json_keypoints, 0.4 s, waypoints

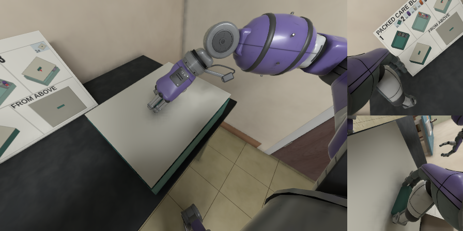R 438 -162 134, 52 15 -84, -30 95 -2, 68, tips 16 4 124, 24 87 126, 7 87 126, -10 44 55. L 419 398 218, 0 0 -100, -99 -15 0, 60, tips 15 -9 124, 21 -84 126, 4 -84 126, -12 -85 121. Base. Head -31 52. Camera 172 -39 428, 52 -32 -79, -52 -85 0
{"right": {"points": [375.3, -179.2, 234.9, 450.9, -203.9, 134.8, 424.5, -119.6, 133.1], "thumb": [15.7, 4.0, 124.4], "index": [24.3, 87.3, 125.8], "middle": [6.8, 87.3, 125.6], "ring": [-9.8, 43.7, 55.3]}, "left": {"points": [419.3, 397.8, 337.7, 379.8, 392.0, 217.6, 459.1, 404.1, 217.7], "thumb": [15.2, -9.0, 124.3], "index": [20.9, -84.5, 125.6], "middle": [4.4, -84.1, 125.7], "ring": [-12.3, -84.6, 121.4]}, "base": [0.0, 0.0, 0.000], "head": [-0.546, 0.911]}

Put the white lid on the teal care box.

{"right": {"points": [368.8, -176.1, 232.6, 442.3, -193.7, 132.4, 420.4, -123.6, 130.9], "thumb": [13.7, 25.0, 123.4], "index": [23.4, 77.3, 125.7], "middle": [6.4, 76.3, 124.1], "ring": [-9.8, 43.0, 55.5]}, "left": {"points": [418.9, 397.9, 337.8, 379.4, 392.1, 217.7, 458.7, 404.3, 217.8], "thumb": [15.3, -8.3, 124.0], "index": [21.3, -83.7, 125.7], "middle": [3.7, -84.8, 125.0]}, "base": [0.0, 0.1, 0.000], "head": [-0.545, 0.911]}
